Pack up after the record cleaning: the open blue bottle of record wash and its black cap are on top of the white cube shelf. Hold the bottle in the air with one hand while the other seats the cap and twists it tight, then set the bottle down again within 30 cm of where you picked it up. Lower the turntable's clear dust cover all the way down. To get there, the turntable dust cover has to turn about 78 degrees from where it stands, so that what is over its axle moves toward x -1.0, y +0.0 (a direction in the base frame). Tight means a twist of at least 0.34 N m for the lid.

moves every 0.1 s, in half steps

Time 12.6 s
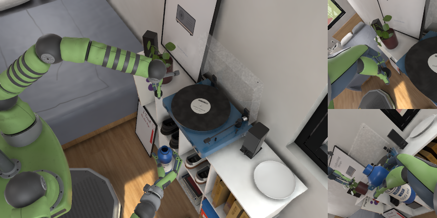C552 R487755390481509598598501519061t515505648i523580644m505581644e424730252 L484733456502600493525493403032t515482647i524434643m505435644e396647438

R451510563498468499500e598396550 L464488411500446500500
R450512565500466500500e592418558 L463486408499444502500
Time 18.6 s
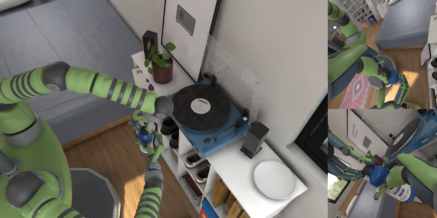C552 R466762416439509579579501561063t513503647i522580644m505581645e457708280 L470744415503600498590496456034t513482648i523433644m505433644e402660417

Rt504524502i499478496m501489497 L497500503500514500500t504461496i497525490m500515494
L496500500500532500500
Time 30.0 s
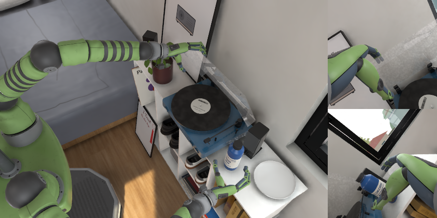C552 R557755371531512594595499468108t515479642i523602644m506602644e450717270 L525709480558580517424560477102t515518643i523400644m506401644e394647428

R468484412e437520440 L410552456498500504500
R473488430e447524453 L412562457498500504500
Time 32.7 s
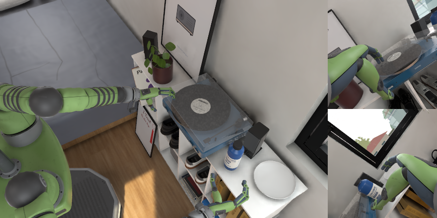C552 R553753358531512594595499469108t515479642i523602644m506602644e438721260 L491757462552584515419554476100t515518643i523402644m506403644e395666394

L464408483i500499500m500498500
L444406474m500497499e423420480
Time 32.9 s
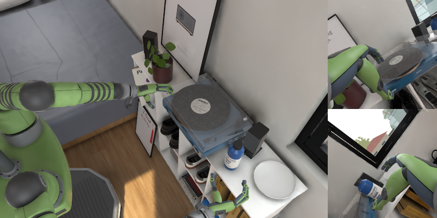C552 R553753358531512594595499469108t515479642i523602644m506602644e438721260 L488749460552584515419554476101t515518643i523402644m506402644e390659394

L425420461
L418440458
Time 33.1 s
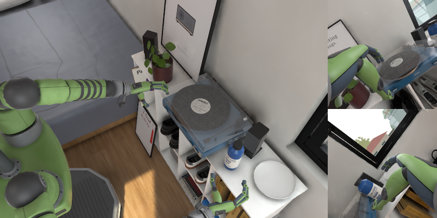C552 R553753358531512594595499469108t515479642i523602644m506602644e438721260 L481742457552584515419554476102t515518643i523401644m506401644e382652391

L422458460
L434472467
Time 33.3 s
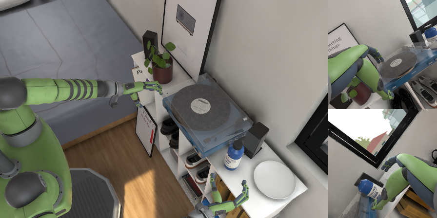C552 R553753358531512594595499469108t515479642i523602644m506602644e438721260 L474738453552584515419554476102t515518643i523401644m506400643e375647388

L454484476
L473490487
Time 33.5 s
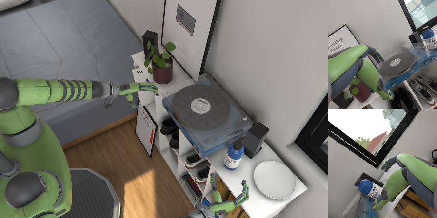C552 R553753358531512594595499469108t515479642i523602644m506602644e438721260 L470737451552584515419554476102t515518643i523401644m506400643e370645386

hold
hold
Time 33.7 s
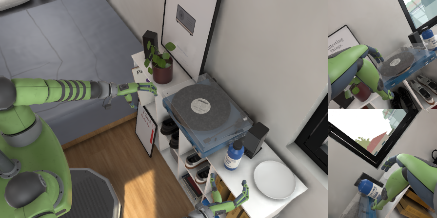C552 R553753358531512594595499469108t515479642i523602644m506602644e438721260 L470737450552584515419554476102t515518643i523401644m506400643e369644386

hold
L497498501
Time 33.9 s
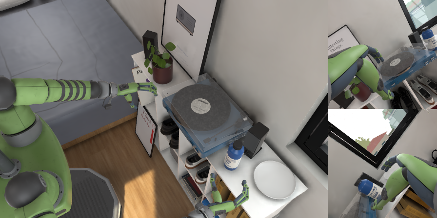C552 R553753358531512594595499469108t515479642i523602644m506602644e438721260 L470737450552584515419554476102t515518643i523401644m506400643e369644386

hold
hold
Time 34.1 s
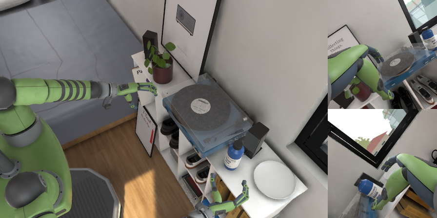C552 R553753358531512594595499469108t515479642i523602644m506602644e438721260 L470737450552584515419554476102t515518643i523401644m506400643e369644386

hold
hold
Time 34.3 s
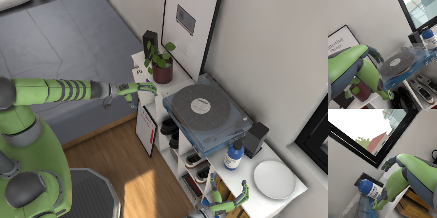C552 R553753358531512594595499469108t515479642i523602644m506602644e438721260 L470737450552584515419554476102t515518643i523401644m506400643e369644386

done
